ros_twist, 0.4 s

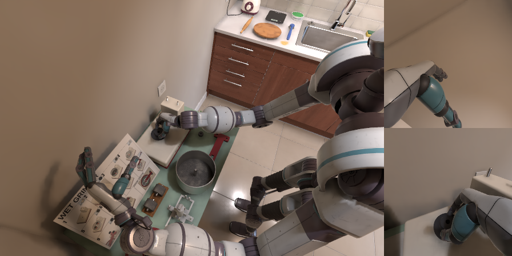R 733 -34 117, 37 34 -87, 68 -73 0, 27, tips 21 26 153, 22 91 155, 9 54 87. L 694 319 467, 33 -94 12, -84 -35 -41, 119, tips 21 14 152, 30 -130 154, 6 -130 154. Base. Camera 384 512 1030, 16 -56 -81, -94 -34 4

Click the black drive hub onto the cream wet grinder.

right_twist: {linear: {x: 0.005, y: 0.002, z: 0.007}, angular: {x: 0.00, y: 0.00, z: 0.00}}
right_gripper: {position: 0.012}
right_thumb: {thumb_x: 0.000, thumb_y: 0.000, thumb_z: 0.000}
right_index: {index_x: 0.000, index_y: 0.000, index_z: 0.000}
right_middle: {middle_x: 0.000, middle_y: 0.000, middle_z: 0.000}
left_twist: {linear: {x: 0.000, y: 0.000, z: 0.000}, angular: {x: 0.00, y: 0.00, z: 0.00}}
left_gripper: {position: 0.119}
left_thumb: {thumb_x: 0.000, thumb_y: 0.000, thumb_z: 0.000}
left_index: {index_x: 0.000, index_y: 0.000, index_z: 0.000}
left_middle: {middle_x: 0.000, middle_y: 0.000, middle_z: 0.000}
cmd_vel: {linear: {x: 0.000, y: 0.000}, angular: {z: 0.000}}
